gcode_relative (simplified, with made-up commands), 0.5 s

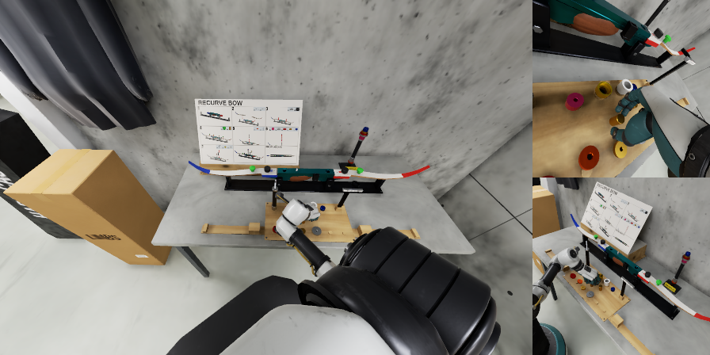R 301 -424 31, 0 0 -100, 14 -99 0, 29, tips 15 25 125, 24 69 125, 6 69 125, -10 40 66, -22 39 59. Base. Head -34 47. Camera 56 -49 756, 56 -38 -73, -57 -82 0

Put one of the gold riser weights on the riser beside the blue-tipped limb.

G91 G1 X0.0 Y0.0 Z0.0 A0.0 B0.0 C0.0 S11.3
M100 (thumb) 0.2 9.2 0.0
M100 (index) 0.1 -10.6 0.2
M100 (middle) -0.1 -10.7 0.0
